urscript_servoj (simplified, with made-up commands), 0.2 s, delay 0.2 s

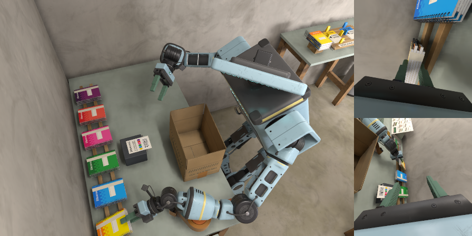R joints 85 43 -28 126 72 -64 -58, 517 -114 359, 58 75 -30, 41 4 91, 70. L joints 76 30 -46 76 6 -44 -41, 772 283 72, 91 5 -40, -40 -1 -92, 28. Torso joints 391. Base. Camera 708 652 1211, -22 -57 -79, -95 32 3
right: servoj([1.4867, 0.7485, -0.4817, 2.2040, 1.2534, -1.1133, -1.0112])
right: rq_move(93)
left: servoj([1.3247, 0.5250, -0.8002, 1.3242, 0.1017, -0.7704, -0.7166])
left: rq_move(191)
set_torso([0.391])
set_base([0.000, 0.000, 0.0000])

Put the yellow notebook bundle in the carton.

right: servoj([1.4748, 0.6961, -0.5279, 2.1779, 1.1871, -1.0823, -1.0226])
left: servoj([1.3570, 0.5558, -0.7972, 1.4045, 0.1647, -0.8540, -0.7506])
left: rq_move(255)
set_base([0.000, 0.000, 0.0001])
